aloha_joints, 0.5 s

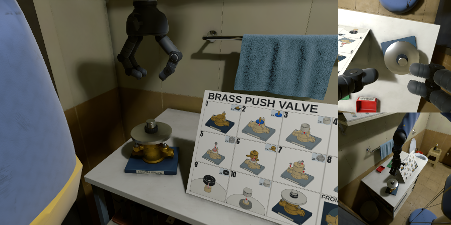R joints 118 15 -126 122 -53 10 101, 600 -6 1113, -1 -1 -100, 0 100 -1, 46, tips 0 -37 162, 15 32 160, -15 32 160. Torso joints 874. Camera 69 -281 1276, 84 36 -42, 37 -93 -4
[2.061, 0.266, -2.198, 2.123, -0.931, 0.174, 1.760, 0.30, 0.000, -0.037, 0.162, 0.015, 0.032, 0.160, -0.015, 0.032, 0.160, 0.874]

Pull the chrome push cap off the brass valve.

[1.976, 0.195, -2.208, 2.082, -0.908, 0.097, 1.791, 0.27, 0.000, -0.033, 0.159, 0.015, 0.031, 0.160, -0.015, 0.031, 0.160, 0.873]
